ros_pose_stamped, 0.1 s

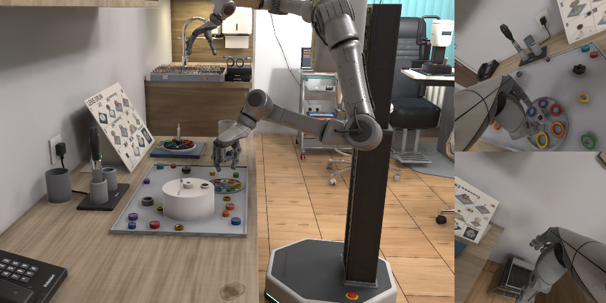R 633 -296 379, 0 0 -100, 100 -8 0, 104, tips 9 -10 133, 25 112 135, 7 113 135, -11 113 131. L 383 396 79, 1 -2 -100, -79 -62 0, 20, tips 14 -25 134, 16 -77 135, 7 -46 80, -11 -43 71. Base. Camera 118 1794 574, 18 -94 -30, -98 -19 1
right_pose: {position: {x: 0.6333, y: -0.2961, z: 0.3794}, orientation: {x: 0.736, y: 0.677, z: 0.001, w: 0.000}}
right_gripper: {position: 0.1037}
right_thumb: {thumb_x: 0.0088, thumb_y: -0.0100, thumb_z: 0.1331}
right_index: {index_x: 0.0249, index_y: 0.1122, index_z: 0.1349}
right_middle: {middle_x: 0.0065, middle_y: 0.1127, middle_z: 0.1353}
right_ring: {ring_x: -0.0114, ring_y: 0.1131, ring_z: 0.1313}
left_pose: {position: {x: 0.3834, y: 0.3964, z: 0.0785}, orientation: {x: 0.900, y: -0.437, z: 0.008, w: 0.005}}
left_gripper: {position: 0.0203}
left_thumb: {thumb_x: 0.0144, thumb_y: -0.0251, thumb_z: 0.1340}
left_index: {index_x: 0.0163, index_y: -0.0766, index_z: 0.1352}
left_middle: {middle_x: 0.0071, middle_y: -0.0465, middle_z: 0.0800}
left_ring: {ring_x: -0.0106, ring_y: -0.0432, ring_z: 0.0711}
base: {forward: 0.0000, left: 0.0000, turn_left: 0.000}

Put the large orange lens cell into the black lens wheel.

right_pose: {position: {x: 0.6334, y: -0.2959, z: 0.3795}, orientation: {x: 0.736, y: 0.677, z: 0.001, w: 0.001}}
left_pose: {position: {x: 0.3560, y: 0.4489, z: 0.0755}, orientation: {x: 0.933, y: -0.359, z: 0.005, w: 0.001}}
left_gripper: {position: 0.0204}
left_thumb: {thumb_x: 0.0147, thumb_y: -0.0249, thumb_z: 0.1341}
left_index: {index_x: 0.0162, index_y: -0.0763, index_z: 0.1352}
left_middle: {middle_x: 0.0070, middle_y: -0.0466, middle_z: 0.0803}
left_ring: {ring_x: -0.0106, ring_y: -0.0436, ring_z: 0.0709}
